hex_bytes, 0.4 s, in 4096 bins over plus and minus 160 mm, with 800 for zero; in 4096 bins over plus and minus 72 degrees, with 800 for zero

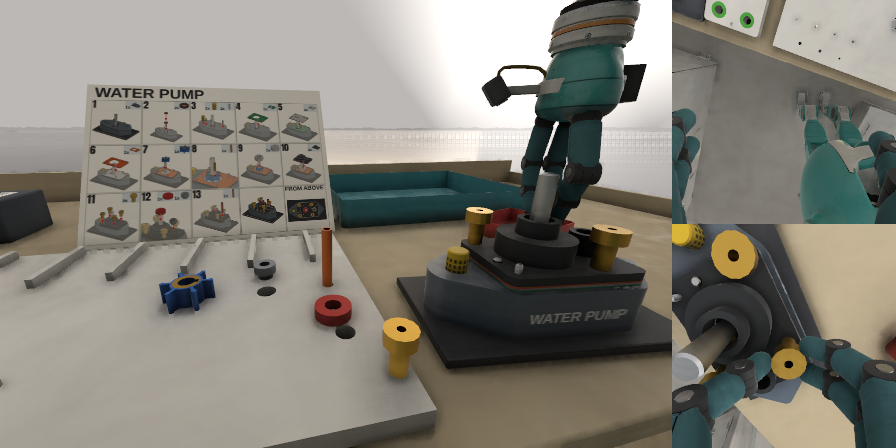R 234 77 302, 1 100 -1, 28 0 96, 20, tips 0 -18 145, 12 20 147, -12 19 147. L -355 -209 -18, 0 100 0, 88 0 48, 126, tips 0 75 145, 12 -74 147, -12 -74 147. Base. Head -29 18. Camera 189, 0 31 95, 100 0 0

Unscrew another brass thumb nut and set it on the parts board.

7F58067EF7FB7FC641FDE8008AA7AC80078B7C18007657CB800800800800800800000800800800800800800800800800800800800800800
